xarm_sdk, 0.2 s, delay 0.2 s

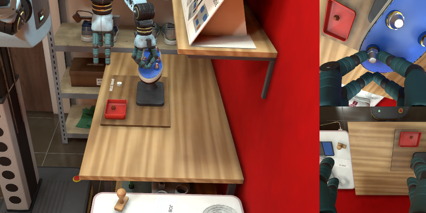R 360 -200 418, 0 0 -100, 0 100 0, 112, tips 19 -66 131, 19 66 131, -19 66 131, -19 -66 131. L 496 55 237, 5 -13 -99, 90 43 -1, 12, tips 19 14 130, 19 -14 131, -19 -6 127, -19 6 127. Base. Camera 496 -1264 940, 4 82 -57, 100 -2 5
right.set_servo_cartesian([359.7, -200.1, 418.1, 179.9, -0.1, 180.0])
right.set_gripper_position(850)
right.move_thumb(18.6, -65.8, 131.2)
right.move_index(18.6, 65.7, 131.2)
right.move_middle(-18.6, 65.7, 131.2)
right.move_ring(-18.6, -65.7, 131.2)
left.set_servo_cartesian([496.3, 55.1, 236.6, -179.4, 7.7, 115.4])
left.set_gripper_position(89)
left.move_thumb(18.7, 13.9, 130.4)
left.move_index(18.6, -14.0, 130.6)
left.move_middle(-18.6, -6.1, 127.5)
left.move_ring(-18.6, 6.3, 127.4)
base.move(0.0, 0.0, 0.0)

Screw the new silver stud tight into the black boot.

right.set_servo_cartesian([359.5, -200.1, 418.2, 179.9, 0.0, 180.0])
left.set_servo_cartesian([479.2, 56.2, 237.2, -179.4, 8.1, 57.1])
left.set_gripper_position(0)
left.move_thumb(18.1, 4.1, 126.5)
left.move_index(18.6, 0.9, 124.7)
left.move_middle(-18.6, -0.1, 125.2)
left.move_ring(-18.6, 0.8, 124.8)
base.move(-0.1, -0.1, 0.0)
